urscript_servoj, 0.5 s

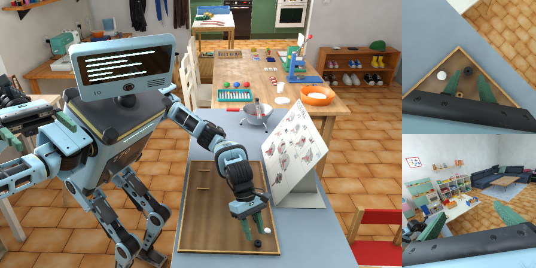R joints 92 93 18 134 84 -91 -139, 340 -418 492, 98 -13 -17, -12 -99 9, 110. L joints 108 -7 -58 48 -133 76 20, 713 -61 50, 41 -21 -89, -45 -89 0, 39. Torso joints 304. Base. Camera 941 -700 823, -48 71 -51, 84 54 -3
servoj([1.6108, 1.6155, 0.3210, 2.3303, 1.4688, -1.5911, -2.4333]) # right
rq_move(0) # right
servoj([1.8875, -0.1220, -1.0199, 0.8333, -2.3298, 1.3340, 0.3425]) # left
rq_move(164) # left
set_torso([0.304])
set_base([0.000, 0.000, 0.0000])

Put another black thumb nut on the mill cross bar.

servoj([1.8826, -0.1661, -1.0276, 0.7089, -2.3298, 1.2537, 0.2931]) # left
set_base([0.000, 0.000, 0.0002])
